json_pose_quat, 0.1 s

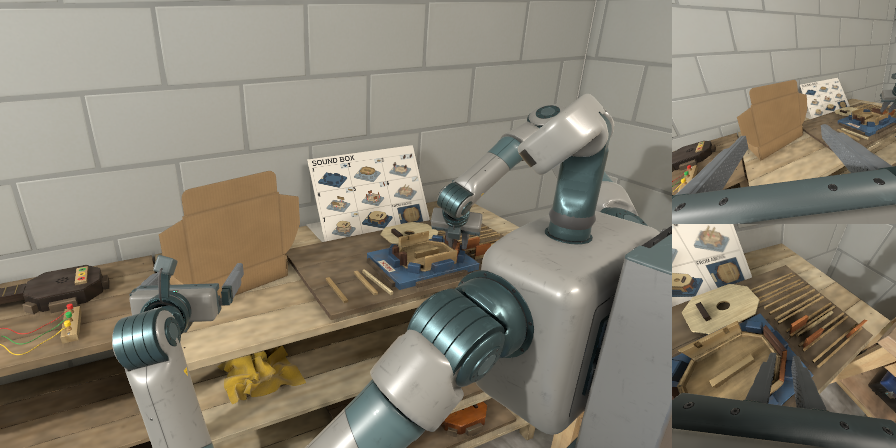R 519 -342 98, 33 -55 -77, -86 -51 0, 28. L 511 435 288, 77 -61 -17, -62 -79 3, 128. Base. Camera -262 704 737, 72 -55 -41, -61 -79 -2
{"right": {"position": [0.519, -0.342, 0.098], "rotation": [0.168, 0.816, -0.466, 0.297], "gripper": 0.028}, "left": {"position": [0.511, 0.435, 0.288], "rotation": [0.220, 0.726, -0.242, 0.604], "gripper": 0.128}, "base": [0.000, 0.000, 0.000]}

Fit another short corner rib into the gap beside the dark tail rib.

{"right": {"position": [0.509, -0.367, 0.123], "rotation": [0.181, 0.795, -0.501, 0.289]}}
